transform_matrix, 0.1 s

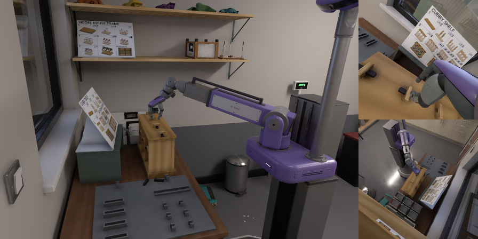R 570 -429 316, -2 1 -100, 100 -7 -2, 10, tips 15 27 122, 15 68 123, 6 36 86, -8 31 78, -18 32 70. Base. Camera 821 924 757, -27 -91 -31, -96 28 3
matrix: 0.072 0.997 -0.021 0.570 0.997 -0.072 0.012 -0.429 0.010 -0.021 -1.000 0.316; gripper: 0.010; thumb: 0.015 0.027 0.122; index: 0.015 0.068 0.123; middle: 0.006 0.036 0.086; ring: -0.008 0.031 0.078; little: -0.018 0.032 0.070
base: 0.000 0.000 0.000

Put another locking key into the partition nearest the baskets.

matrix: 0.159 0.987 -0.037 0.593 0.987 -0.159 0.015 -0.382 0.009 -0.039 -0.999 0.316; thumb: 0.016 0.027 0.122; middle: 0.006 0.037 0.087; little: -0.018 0.032 0.071
